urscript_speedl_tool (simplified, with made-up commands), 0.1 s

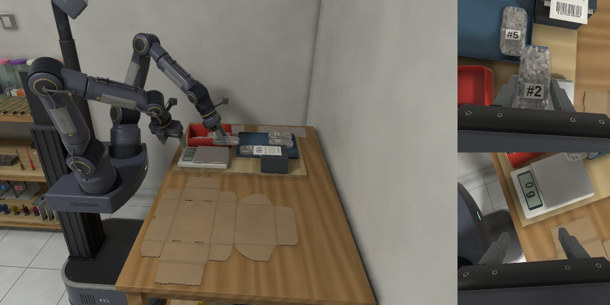R -213 579 1129, 16 88 44, 94 0 -33, 80. L -20 636 1279, 48 87 -11, -7 -9 -99, 52. Base. Camera 741, 0 48 88, 100 0 0

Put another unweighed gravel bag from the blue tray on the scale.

right: speedl(in_tool([0.000, 0.000, 0.000, 0.00, 0.00, 0.00]), a=5)
right: rq_move(70)
left: speedl(in_tool([-0.169, 0.080, -0.037, 0.00, 0.00, 0.00]), a=5)
left: rq_move(144)
set_base([0.000, 0.000, 0.00])
